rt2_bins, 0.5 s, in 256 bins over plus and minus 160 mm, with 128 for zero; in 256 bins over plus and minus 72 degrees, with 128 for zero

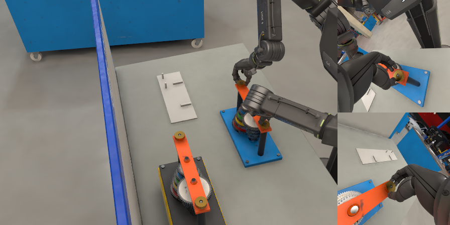R 428 -113 173, 0 0 -100, 49 -87 0, 20, tips 8 22 104, 20 56 106, 5 53 105, -8 36 47, -18 35 43. L 431 107 179, 0 0 -100, 62 79 0, 19, tips 1 -31 100, 20 -62 105, 5 -62 105, -8 -34 53, -18 -33 48. Base. Camera 847 862 1047, -10 -71 -70, -97 21 -8

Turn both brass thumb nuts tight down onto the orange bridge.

0 128 128 128 128 128 128 236 129 127 129 128 128 128 128 128 128 128 128 128 128 128 128 128 129 128 128 128 128 126 129 127 128 128 128 128 128 128 128 128 128 129 128 129 129 128 128 128
